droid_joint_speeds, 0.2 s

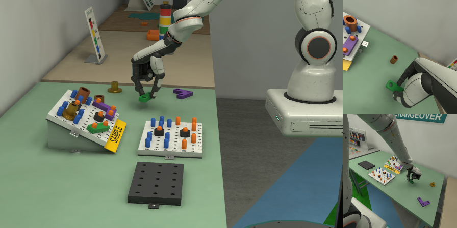R joints 5 11 127 -66 17 74, 600 -81 61, 0 0 -100, 89 -46 0, 8, tips 21 44 176, 22 84 177, 9 61 99, -14 57 88, -30 56 80. Torso joints 470. Camera 595 1799 591, -4 -95 -31, -100 3 3

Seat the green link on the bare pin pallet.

[-0.46, -0.31, 0.14, 0.11, 0.45, 0.01, 1.00, 0.000, 0.000, 0.000, 0.000, 0.000, 0.000, 0.000, 0.000, -0.010, 0.001, 0.002, -0.013, -0.001, 0.002, -0.007, -0.001]
